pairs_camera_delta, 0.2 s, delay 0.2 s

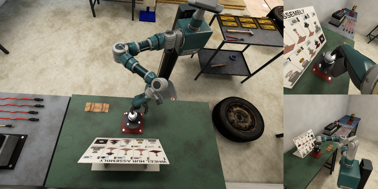R -16 109 807, -3 76 65, -99 4 -10, 39, tips 15 10 125, 14 84 125, 6 44 74, -10 40 66, -22 39 60. Base. Camera 964, 7 -45 -89

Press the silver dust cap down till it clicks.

position x=+1 y=-5 z=-8 rotation rx=+0.2 ry=+0.7 rz=-0.3 grip=+7 thumb thumb_x=+0 thumb_y=-9 thumb_z=+0 index index_x=+1 index_y=+5 index_z=+1 middle middle_x=+0 middle_y=+0 middle_z=-1 ring ring_x=+0 ring_y=+1 ring_z=+0 little little_x=+1 little_y=+0 little_z=-1 | base forward=+0 left=+0 turn_left=+0.0
